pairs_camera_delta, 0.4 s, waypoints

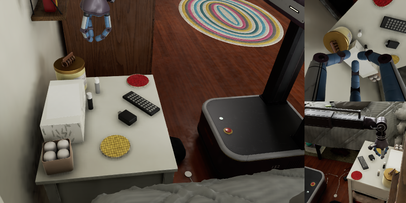R -198 -216 911, -19 76 62, 49 62 -62, 16, tips 0 -20 144, 12 7 142, -12 7 142. Camera 648, 5 -78 -63

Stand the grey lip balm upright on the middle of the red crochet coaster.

position x=-5 y=+79 z=+64 rotation rx=+0.0 ry=+0.3 rz=-0.4 grip=+21 thumb thumb_x=+0 thumb_y=-7 thumb_z=+3 index index_x=+11 index_y=+6 index_z=+4 middle middle_x=-11 middle_y=+6 middle_z=+4
